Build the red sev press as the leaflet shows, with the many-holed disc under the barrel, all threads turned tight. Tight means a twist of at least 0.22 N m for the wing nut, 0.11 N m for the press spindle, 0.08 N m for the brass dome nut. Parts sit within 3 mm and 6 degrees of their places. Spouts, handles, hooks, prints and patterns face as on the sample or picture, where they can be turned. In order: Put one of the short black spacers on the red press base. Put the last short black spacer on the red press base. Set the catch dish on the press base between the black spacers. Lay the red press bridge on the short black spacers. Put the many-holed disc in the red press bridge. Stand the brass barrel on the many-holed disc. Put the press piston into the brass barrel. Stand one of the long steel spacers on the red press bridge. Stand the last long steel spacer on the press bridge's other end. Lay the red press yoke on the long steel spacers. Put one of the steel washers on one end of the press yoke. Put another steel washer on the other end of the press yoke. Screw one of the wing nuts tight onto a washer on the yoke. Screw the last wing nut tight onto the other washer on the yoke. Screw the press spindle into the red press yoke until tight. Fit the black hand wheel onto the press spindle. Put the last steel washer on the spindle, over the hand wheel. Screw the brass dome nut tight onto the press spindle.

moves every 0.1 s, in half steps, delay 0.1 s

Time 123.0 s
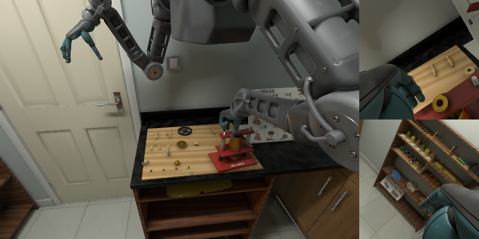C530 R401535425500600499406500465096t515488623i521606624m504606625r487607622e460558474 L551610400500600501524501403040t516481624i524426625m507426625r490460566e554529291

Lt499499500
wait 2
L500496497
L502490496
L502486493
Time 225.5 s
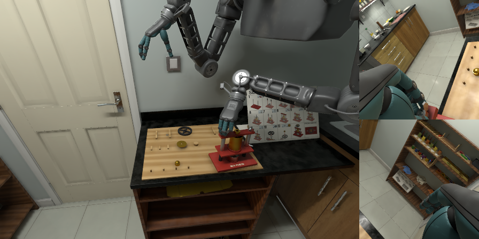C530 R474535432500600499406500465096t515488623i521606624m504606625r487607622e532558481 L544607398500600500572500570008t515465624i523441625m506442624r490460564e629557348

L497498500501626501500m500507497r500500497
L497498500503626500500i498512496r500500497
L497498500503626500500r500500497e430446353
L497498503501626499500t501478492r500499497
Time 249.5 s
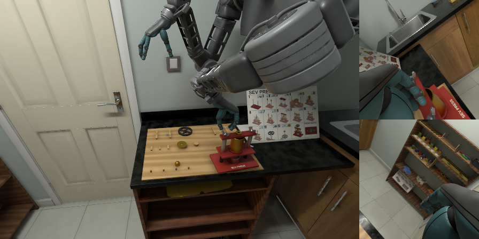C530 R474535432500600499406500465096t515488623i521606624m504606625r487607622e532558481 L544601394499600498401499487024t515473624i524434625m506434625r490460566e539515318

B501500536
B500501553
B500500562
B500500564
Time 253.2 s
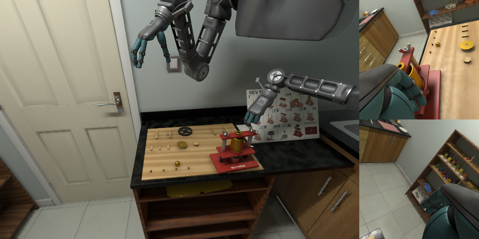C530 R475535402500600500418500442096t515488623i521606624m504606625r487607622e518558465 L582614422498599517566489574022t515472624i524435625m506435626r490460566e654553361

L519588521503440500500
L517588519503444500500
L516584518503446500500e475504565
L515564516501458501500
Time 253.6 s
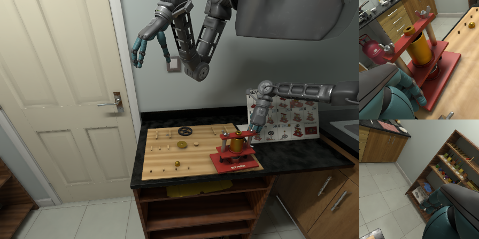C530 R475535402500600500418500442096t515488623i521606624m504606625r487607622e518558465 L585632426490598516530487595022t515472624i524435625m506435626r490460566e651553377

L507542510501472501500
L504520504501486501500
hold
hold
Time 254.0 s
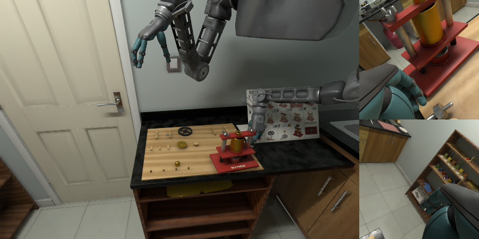C530 R475535402500600500418500442096t515488623i521606624m504606625r487607622e518558465 L587639428486598515512487598022t515472624i524435625m506435626r490460566e649553381

hold
hold
L499506499499502499500
L497512497496506496500
L495522497497508494500
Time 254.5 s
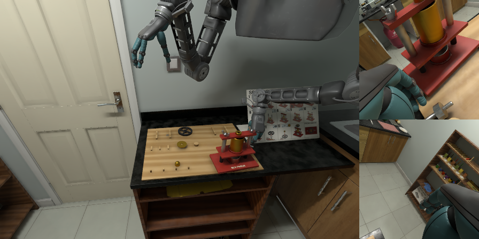C530 R475535402500600500418500442096t515488623i521606624m504606625r487607622e518558465 L587641428488598514514487598022t515472624i524435625m506435626r490460566e648553381

L495530497497508494500
L495534497497504497500
L497532500
L500524500
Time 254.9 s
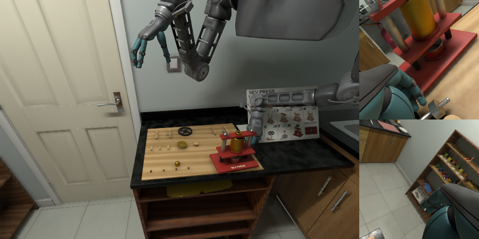C530 R475535402500600500418500442096t515488623i521606624m504606625r487607622e518558465 L586647427490599513517489598022t515472624i524435625m506435626r490460566e644555383

L501514499t500495500i500504500m500506500
L500506500
Lt500495500i500505500m500506500
L500502500t500495500i500505500m500506500
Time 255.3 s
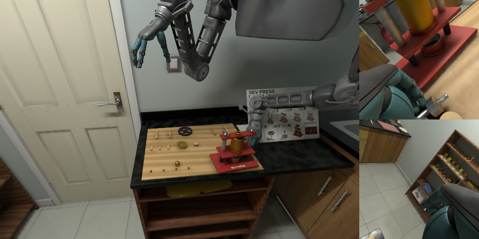C530 R475535402500600500418500442096t515488623i521606624m504606625r487607622e518558465 L586649427490599513517489598012t515467624i524439625m506441626r490460566e644555383

Lt500496500i500505500m500506500
Lt500495500i500505500m500506500
Lt499500500i500505500m500501499
Lt500497499i499501500m500502499
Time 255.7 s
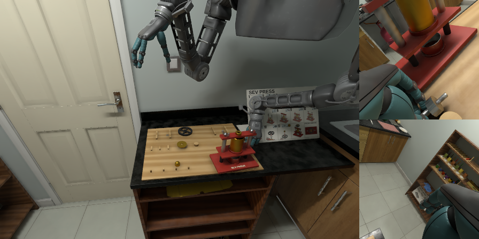C530 R475535402500600500418500442096t515488623i521606624m504606625r487607622e518558465 L586649427490599513517489598005t515465625i525444626m507445626r490460566e644555383

Lt501489496i499503498m499505497r500500499
Lt502481493i498506497m499508496r500500497
Lt502478492i498509496m499510495
Lt502480492r500500497
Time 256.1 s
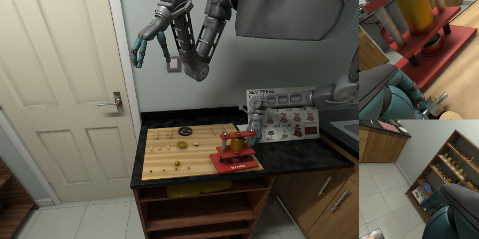C530 R475535402500600500418500442096t515488623i521606624m504606625r487607622e518558465 L586649427490599513517489598002t515462624i524444625m506446625r490460564e644555383

Li498510496r500500497
L499496499r500500497
L499490499r500500497
L500480500
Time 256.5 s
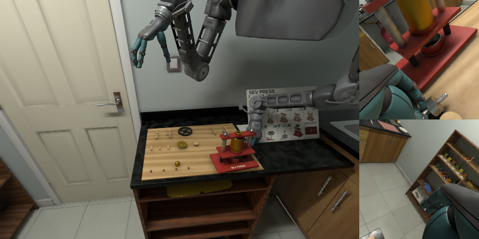C530 R475535402500600500418500442096t515488623i521606624m504606625r487607622e518558465 L586648427490599513517489598002t516462624i524444625m506446625r490460560e644555383

L501468501t501482493r500499497
L499454501501504501500
L493448498501508504500t501488495i499506498m500506497r500499498e520498477
L482442498502516514500r500499499e519500461
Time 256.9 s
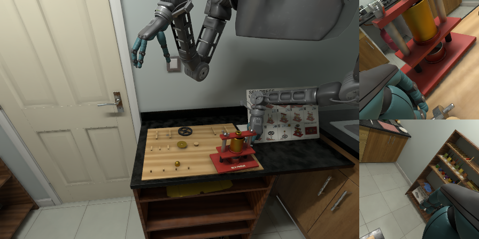C530 R475535402500600500418500442096t515488623i521606624m504606625r487607622e518558465 L585640427490598514520488597000t516455622i523447624m506450623r490459557e648554380

L466432495506530524500t499503503i500501502m500499502r500501509
L458424495508540533500
L452420492508546536500t499501502i500503500
L451420490512548537500t500494498i499505498m500504498r500500501
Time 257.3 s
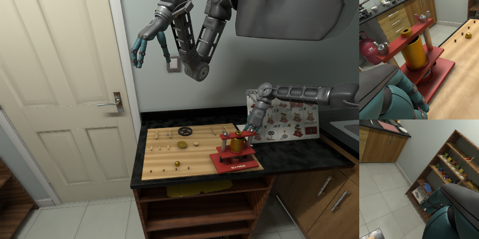C530 R475535402500600499418500442096t515488623i521606624m504606625r487607622e518558465 L577625427475594523545490589000t516458625i524448626m506449626r490460566e652554367

L460432488512542532500t500495498m500503499r500500497e501496405
L478462490509524519500t500497498i499502499m500502499
Lt500497499i499503499r500500497
Lt500496499r500499498
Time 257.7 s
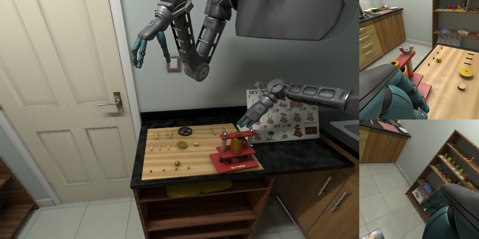C530 R475535402500600500418500442096t515488623i521606624m504606625r487607622e518558465 L572615426468588535563492577000t516458624i523449625m506450625r490460563e652553354

hold
L500500500
L503508503499496496500t500498499i500501500m500500499
L508520503495488488500t500505500i500494500m500493500r500501502
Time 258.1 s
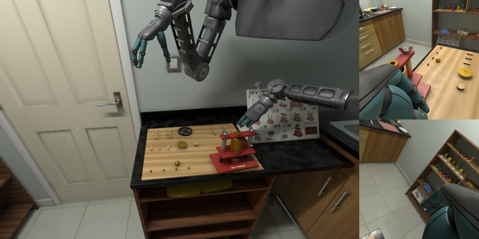C530 R475535402500600500418500442096t515488623i521606624m504606625r487607622e518558465 L572616426468588534562492578000t516458624i524448626m506450625r490459561e652553355

L515542508491476478500t499512500i500489500m500487500r500501504
L523564514488466468500t499513500i500491499m500486500r500501504
L529578517485458460500i500491500m500491500
L532580514487456455500
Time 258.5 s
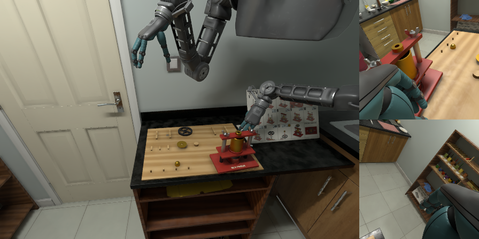C530 R475535402500600500418500442096t515488623i521606624m504606625r487607622e518558465 L576628427480596521542489590018t515470624i524438625m506435625r490460565e650555371

L526568511492460461500e462502583
L519550507496472471500
L511528503498484483500
L505512503500494492500
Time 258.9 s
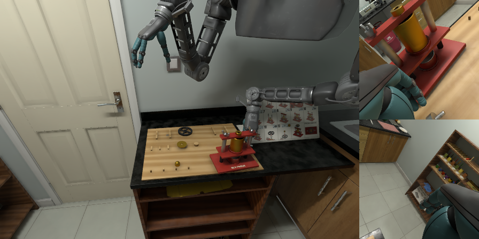C530 R475535402500600500418500442096t515488623i521606624m504606625r487607622e518558465 L581639429497599514519487597022t515471624i524435625m506434625r490460566e644555383

L500502500500498497500
hold
hold
L503502500
L508508500500502500500
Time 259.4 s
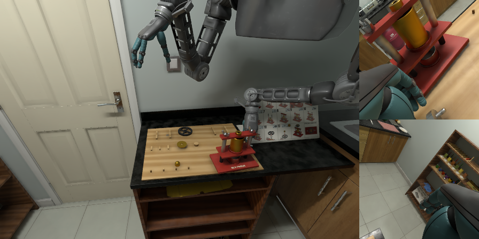C530 R475535402500600500418500442096t515488623i521606624m504606625r487607622e518558465 L581639429498599514518486597022t515471624i524435625m506434625r490460566e643555384

L517516501
L524524500500502500500
L521530500
L514536501
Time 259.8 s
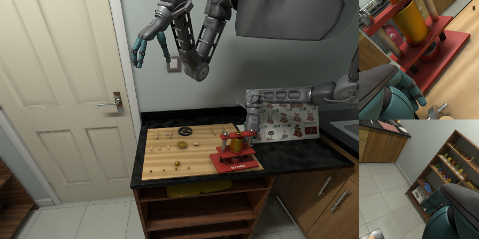C530 R475535402500600500418500442096t515488623i521606624m504606625r487607622e518558465 L585643429498599514519486597022t515471624i524435625m506434625r490460566e644554384

L503532503
L500522500t500499500i500502500
L499512499t500495500i500505500m500504500
L500506500i500505500
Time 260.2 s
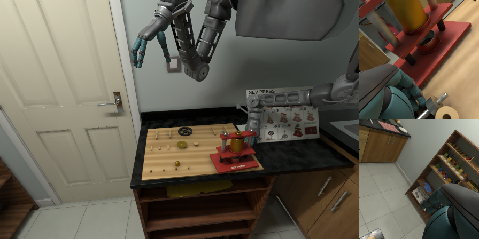C530 R475535402500600500418500442096t515488623i521606624m504606625r487607622e518558465 L586649429498599514519486597021t515471624i524436626m506435625r490460566e642555385

L499502501t500496500i500506500m500504500
Lt500496500i500506500m500504500
Li500506499m500504500
Lt500496500i500506499m500504500
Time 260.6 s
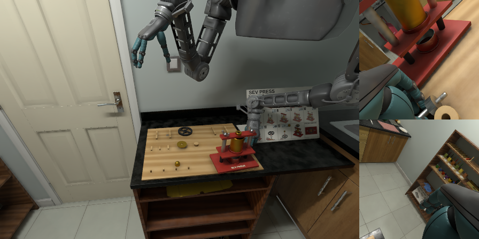C530 R475535402500600500418500442096t515488623i521606624m504606625r487607622e518558465 L586649429498599514519486597009t515465624i524443626m506440625r490460566e642555385

Lt500501500i500501500m500504500
Lm500504500
Lm500505500
Lm500505500
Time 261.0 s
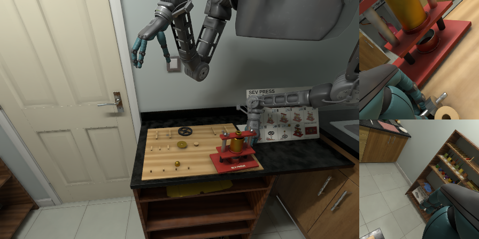C530 R475535402500600500418500442096t515488623i521606624m504606625r487607622e518558465 L586649429498599514519486597007t515466624i524444626m506445625r490460566e642555385

Lt500495499i499504499m500500499
Lt501489497i499506498m500501498r500500498
Lt501485496i499507498m499503498r500500497
L503500500t501487496i499507497m499504498r500500497
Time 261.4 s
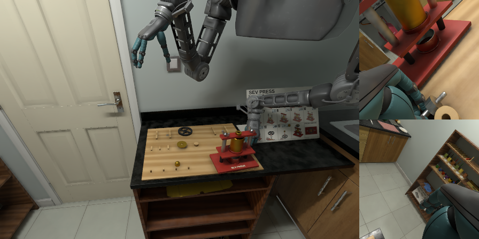C530 R475535402500600500418500442096t515488623i521606624m504606625r487607622e518558465 L586649429498599514519486597004t515464624i524445626m506447624r490460565e642555385

Li498508497m500505498r500500497
Lt501488496i498509497m500505498r500500497
Lr500500497
Lt501487496r500500497
